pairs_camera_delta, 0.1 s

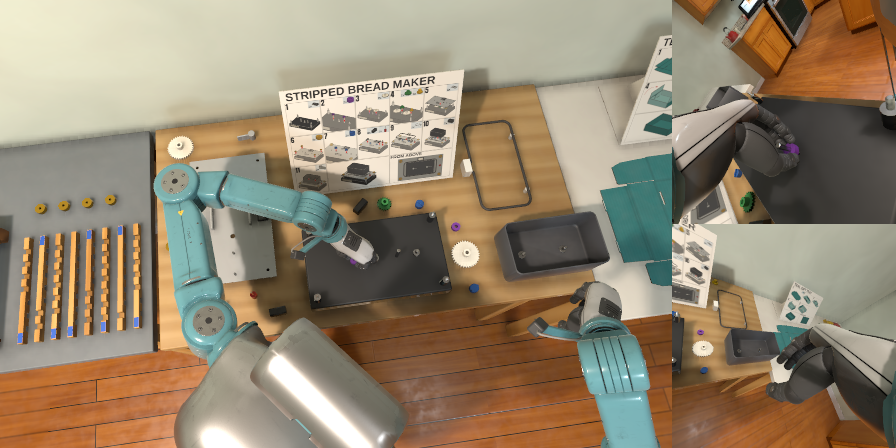R 396 149 817, 0 31 95, 62 -75 25, 34, tips 15 22 124, 21 71 126, 4 71 125. L 45 83 1149, 1 29 96, -93 -36 11, 13, tips 15 -31 124, 24 -59 125, 6 -60 125. Base. Camera 1195, 0 -32 -95

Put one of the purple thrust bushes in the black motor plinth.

R: position x=+0 y=+0 z=+0 grip=+1 thumb thumb_x=+0 thumb_y=-1 thumb_z=+0 index index_x=+0 index_y=+0 index_z=+0 middle middle_x=+0 middle_y=-1 middle_z=+0 | L: position x=+0 y=+2 z=+6 grip=-13 thumb thumb_x=+1 thumb_y=-11 thumb_z=-3 index index_x=-1 index_y=+4 index_z=-1 middle middle_x=+0 middle_y=+7 middle_z=-3 | base forward=+0 left=+0 turn_left=+0.0
